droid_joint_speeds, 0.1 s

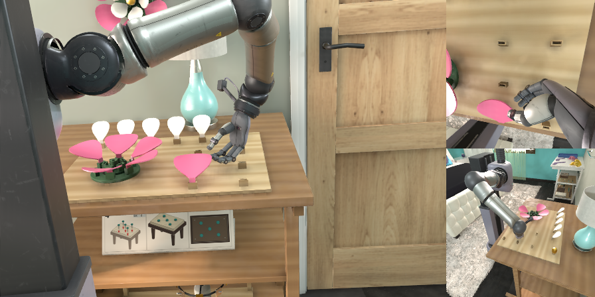R joints 167 69 -27 96 -37 -70 31, 330 -348 866, -52 79 -34, 29 -21 -93, 17, tips 13 24 105, 18 54 105, 3 54 105, -11 55 102. Torso joints 747. Base. Camera -649 -340 1237, 94 -3 -35, -6 -100 -7

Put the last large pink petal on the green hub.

[0.23, -0.05, -0.23, 0.34, -0.04, 0.29, 0.11, 0.78, 0.000, 0.000, 0.000, 0.000, 0.000, 0.000, 0.000, 0.000, 0.000, 0.000, 0.000, 0.000, -0.001, 0.000, 0.000, 0.00]
